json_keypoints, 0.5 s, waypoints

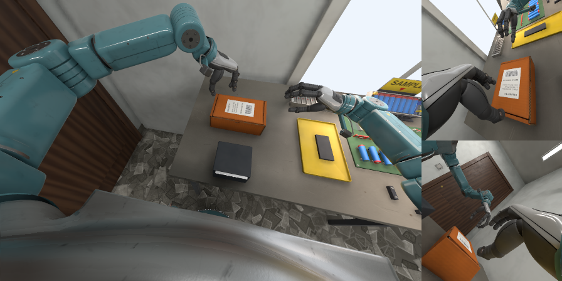R 561 -187 949, 14 84 -53, -4 54 84, 60, tips 15 9 125, 21 84 125, 4 84 126. L 559 51 966, 0 0 -100, -67 74 0, 63, tips 12 -7 123, 26 -86 129, 3 -84 126. Base. Camera 150 14 1304, 50 10 -86, 20 -98 0
{"right": {"points": [543.6, -286.9, 1012.9, 562.6, -208.2, 915.7, 559.1, -165.1, 982.7], "thumb": [15.4, 9.3, 124.7], "index": [21.2, 84.3, 125.4], "middle": [4.2, 83.8, 125.5]}, "left": {"points": [559.2, 51.3, 1086.4, 531.6, 81.7, 966.3, 587.1, 20.0, 966.6], "thumb": [11.8, -7.4, 122.6], "index": [25.6, -86.3, 129.0], "middle": [3.5, -84.4, 125.7]}, "base": [0.0, 0.0, 0.000]}

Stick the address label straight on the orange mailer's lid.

{"right": {"points": [543.7, -287.3, 1012.8, 562.7, -208.6, 915.7, 559.2, -165.5, 982.7], "thumb": [15.3, 9.8, 124.0], "index": [21.2, 84.4, 125.3], "middle": [4.5, 83.8, 125.2]}, "left": {"points": [547.1, 142.3, 1097.1, 520.5, 174.0, 977.2, 572.6, 110.8, 976.9], "thumb": [13.8, -8.4, 123.6], "index": [21.8, -84.5, 125.9], "middle": [3.6, -84.8, 125.6]}, "base": [-0.1, 0.0, 0.000]}
